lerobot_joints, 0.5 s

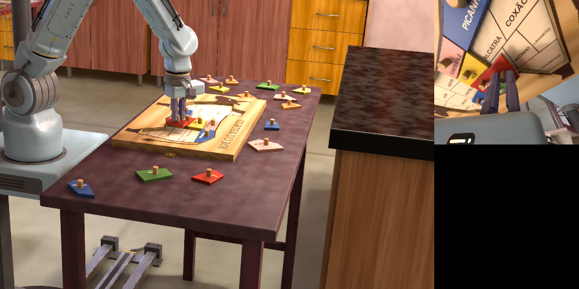R joints 14 25 47 129 -42 44 -97, 399 151 55, 0 -1 -100, -62 -78 0, 11. Torso joints 466. Base. Camera 849 -1406 575, -20 92 -35, 97 23 5
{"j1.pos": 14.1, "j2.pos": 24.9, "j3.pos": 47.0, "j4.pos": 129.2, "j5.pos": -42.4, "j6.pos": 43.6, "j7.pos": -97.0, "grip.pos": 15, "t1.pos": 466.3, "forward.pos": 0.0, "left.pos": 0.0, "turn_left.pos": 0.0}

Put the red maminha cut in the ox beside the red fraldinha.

{"j1.pos": 13.0, "j2.pos": 26.1, "j3.pos": 45.3, "j4.pos": 129.8, "j5.pos": -43.7, "j6.pos": 41.2, "j7.pos": -94.7, "grip.pos": 12, "t1.pos": 466.3, "forward.pos": 0.0, "left.pos": 0.0, "turn_left.pos": 0.0}
